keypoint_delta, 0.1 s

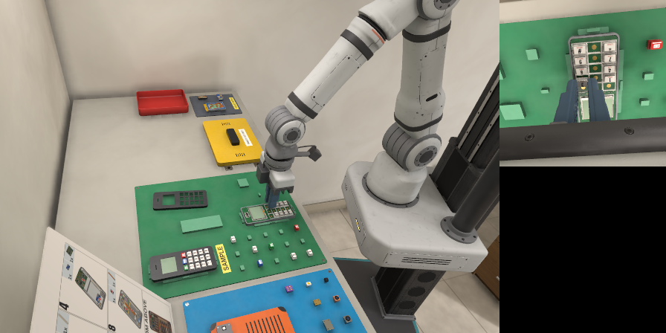R 112 615 638, 0 100 0, 30 0 -95, 11. Camera 645, 6 62 78, 100 -9 0

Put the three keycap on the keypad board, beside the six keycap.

R500505500501500496499500504
